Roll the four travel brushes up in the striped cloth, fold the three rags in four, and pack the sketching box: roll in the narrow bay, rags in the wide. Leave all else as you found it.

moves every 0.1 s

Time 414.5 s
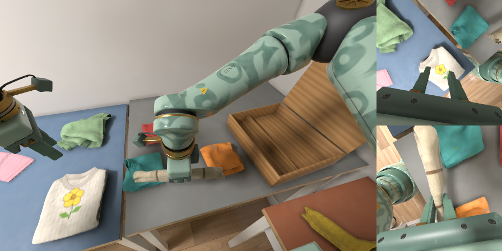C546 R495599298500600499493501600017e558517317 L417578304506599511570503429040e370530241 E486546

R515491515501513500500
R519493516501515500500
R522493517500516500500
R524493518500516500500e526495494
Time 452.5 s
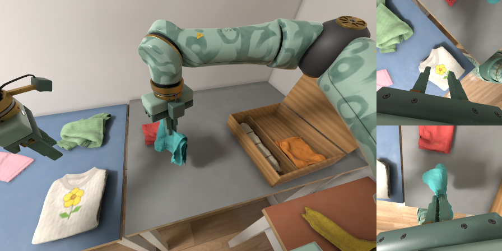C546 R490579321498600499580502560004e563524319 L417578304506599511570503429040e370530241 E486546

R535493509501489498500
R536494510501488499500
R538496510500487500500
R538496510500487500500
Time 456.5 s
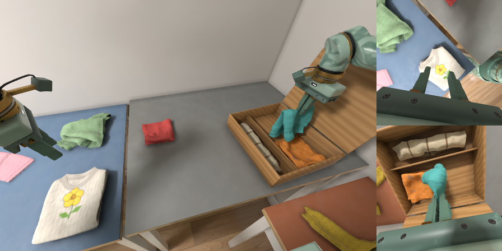C546 R599588352500600500468500595004e625532284 L417578304506599511570504429040e370530241 E486546

hold
hold
hold
hold
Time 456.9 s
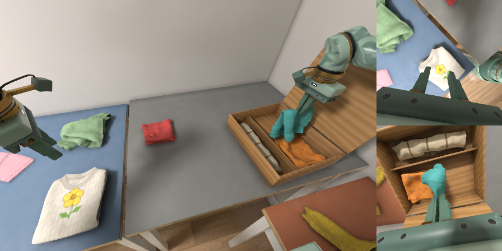C546 R599588352500600500468500595004e625532284 L417578304506599511570504429040e370530241 E486546

hold
hold
R500505501
R499510503e499499503
R498513505e496498506
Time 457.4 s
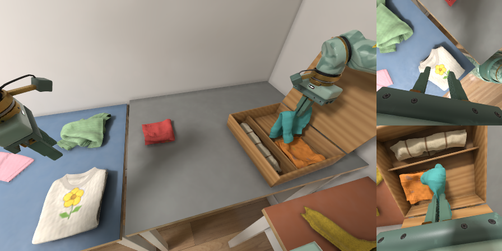C546 R599591353500600500468500595004e624532284 L417578304506599511570504429040e370530241 E486546

R497511507
R497510509
R496509512
R495509514
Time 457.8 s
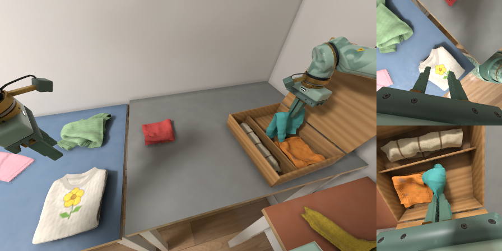C546 R598596357500600500468500595004e621532288 L417578304506599511570504429040e370530241 E486546

R495509515
R496510515
R496511514
R496512514
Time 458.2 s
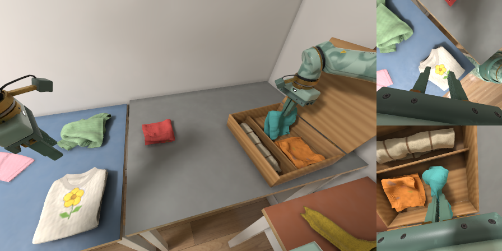C546 R596600364500600500468500595004e617533294 L417578304506599511570504429040e370530241 E486546

R496513513
R496514513
R497515514
R496518515
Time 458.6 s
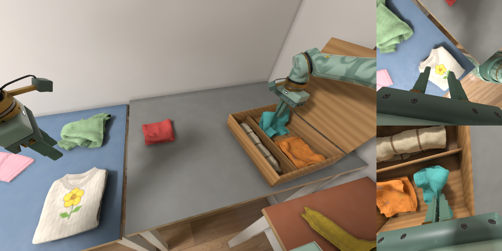C546 R594607370500600500468500595004e611535300 L417578304506599511570504429040e370530241 E486546

R495520516
R495521516
R496520514
R497518511
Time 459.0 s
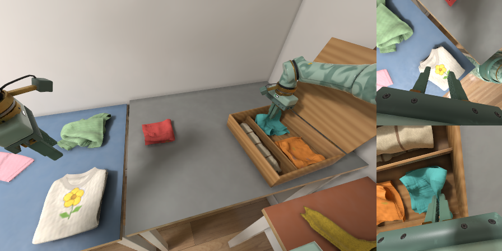C546 R592615376500600500468500595004e604540306 L417578304506599511570504429040e370530241 E486546

R497515509
R498513506
R499511504
R500507502
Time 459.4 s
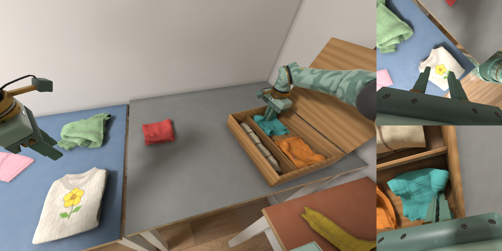C546 R591621379500600500468500595004e599544309 L417578304506599511570504429040e370530241 E486546

hold
hold
R501500496
R502500494500500500508
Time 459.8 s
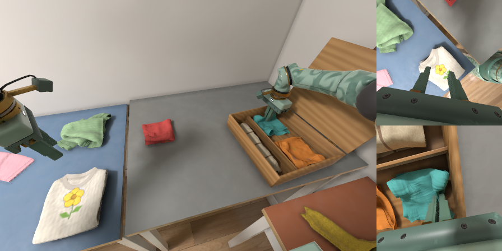C546 R592621378500600500468500595004e599544309 L417578304506599511570503429040e370530241 E486546

hold
R500499499500500500513
R499498501
R499496502
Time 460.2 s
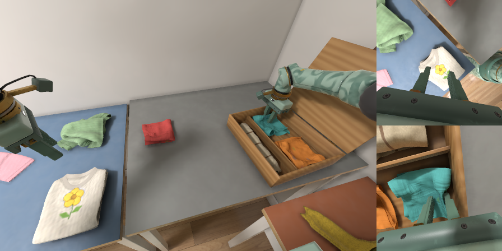C546 R592621378500600500468500595024e600544309 L417578304506599511570503429040e370530241 E486546

R500491502
R500485501500500500504
R500479500
R499475500
